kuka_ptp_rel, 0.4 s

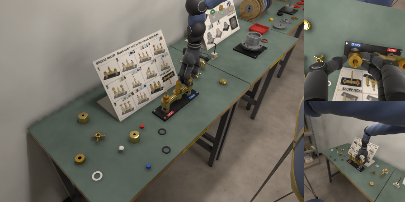R joints 87 64 -111 117 -69 -12 62, 591 -407 111, 0 1 -100, 19 98 1, 40, tips 0 -32 177, 15 31 178, -15 31 179. Torso joints 901. Camera 313 507 844, 34 -64 -69, -88 -47 0

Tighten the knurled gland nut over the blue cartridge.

PTP_REL {A1 1.07, A2 -0.13, A3 -1.24, A4 0.02, A5 0.56, A6 0.31, A7 -41.75}
GRIP(40.2)
SET_torso({t1 -0.9})
